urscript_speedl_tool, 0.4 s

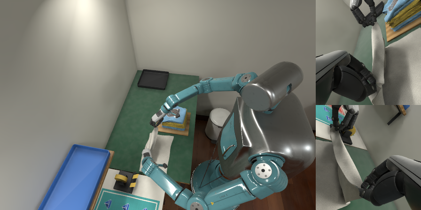R -64 1041 642, -14 99 -2, -89 -13 -44, 0, tips 16 41 123, 20 56 125, 4 55 124. L -119 1065 412, -9 99 8, 29 10 -95, 0, tips 15 -42 122, 21 -56 125, 4 -54 124. Base. Camera 1195, -4 78 62, 100 5 0

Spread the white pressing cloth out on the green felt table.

speedl(in_tool([0.042, -0.069, 0.048, 0.11, 0.06, 0.19]), a=5) # right
rq_move(255) # right
set_thumb([0.000, 0.000, 0.000]) # right
set_index([0.000, 0.000, 0.000]) # right
set_middle([0.000, 0.000, 0.000]) # right
speedl(in_tool([0.056, 0.030, 0.042, -0.06, 0.10, -0.01]), a=5) # left
rq_move(255) # left
set_thumb([0.000, 0.000, 0.000]) # left
set_index([0.000, 0.000, 0.000]) # left
set_middle([0.000, 0.000, 0.000]) # left
set_base([0.000, 0.000, 0.000])
